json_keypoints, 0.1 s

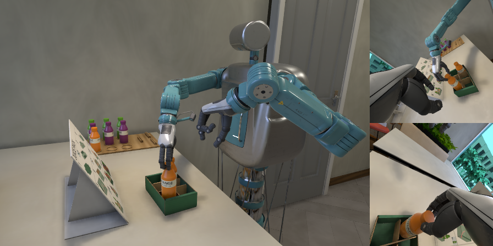R 493 193 1024, -2 1 -100, 50 86 0, 24, tips 15 26 124, 21 66 126, 4 63 125. L 431 377 1170, 10 -17 -98, -49 85 -20, 17, tips 15 -24 124, 15 -70 125, 6 -43 74. Base. Camera 738 991 1408, -34 -90 -27, -94 35 2
{"right": {"points": [494.9, 192.4, 1144.4, 482.0, 174.2, 1024.4, 504.2, 212.2, 1024.4], "thumb": [15.2, 25.7, 124.3], "index": [21.0, 65.8, 125.6], "middle": [3.7, 63.4, 124.9]}, "left": {"points": [418.9, 398.1, 1288.0, 421.7, 393.3, 1166.7, 440.0, 361.6, 1174.1], "thumb": [15.2, -24.1, 124.1], "index": [15.0, -69.7, 125.3], "middle": [6.1, -43.2, 73.8]}, "base": [0.0, 0.0, 0.000]}

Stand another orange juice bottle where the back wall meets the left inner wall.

{"right": {"points": [494.9, 192.3, 1121.1, 485.8, 180.7, 1001.1, 500.4, 205.7, 1001.1], "thumb": [17.1, 42.8, 119.5], "index": [20.5, 53.3, 121.6], "middle": [4.0, 58.6, 123.1]}, "left": {"points": [418.9, 398.0, 1288.1, 421.6, 393.2, 1166.8, 440.0, 361.6, 1174.2], "thumb": [15.1, -24.4, 124.1], "index": [14.8, -69.6, 125.2], "middle": [5.9, -43.6, 73.8]}, "base": [0.0, 0.2, 0.000]}
